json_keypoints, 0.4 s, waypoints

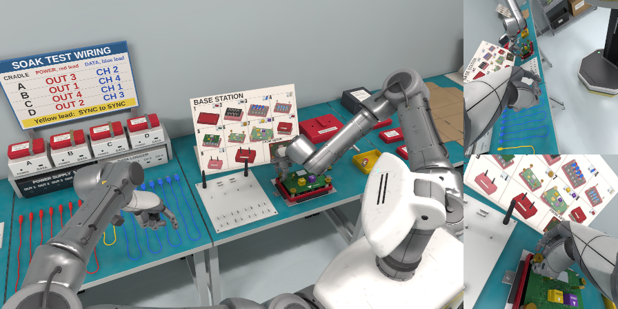R 640 -233 53, 0 -1 -100, 92 -38 0, 27, tips 15 29 135, 26 72 136, 6 72 136, -11 43 69. L 512 322 231, 0 14 -99, -6 99 14, 0, tips 27 -85 102, 31 -119 131, 6 -44 70, -11 -41 63. Base. Camera -113 455 998, 65 -40 -65, -54 -84 -1
{"right": {"points": [640.8, -232.1, 173.1, 618.8, -224.4, 53.1, 662.0, -242.1, 53.2], "thumb": [15.0, 29.0, 134.5], "index": [26.2, 71.7, 135.5], "middle": [6.3, 72.1, 135.6], "ring": [-10.6, 43.3, 68.9]}, "left": {"points": [511.9, 304.5, 349.3, 511.4, 331.5, 232.0, 512.6, 311.8, 229.1], "thumb": [27.2, -85.3, 102.3], "index": [31.2, -118.8, 130.9], "middle": [5.6, -43.6, 70.3], "ring": [-10.6, -41.1, 63.3]}, "base": [0.0, 0.0, 0.000]}

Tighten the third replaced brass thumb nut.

{"right": {"points": [640.7, -234.4, 173.2, 619.7, -244.8, 53.2, 660.8, -222.7, 53.1], "thumb": [15.1, 29.0, 134.5], "index": [25.2, 71.7, 135.6], "middle": [6.2, 72.6, 135.6], "ring": [-10.6, 43.3, 70.2]}, "left": {"points": [512.6, 305.1, 349.5, 511.8, 331.5, 232.0, 513.1, 311.7, 229.2], "thumb": [27.3, -85.5, 102.6], "index": [31.2, -119.0, 130.9], "middle": [6.3, -43.3, 69.6], "ring": [-10.5, -40.2, 64.1]}}
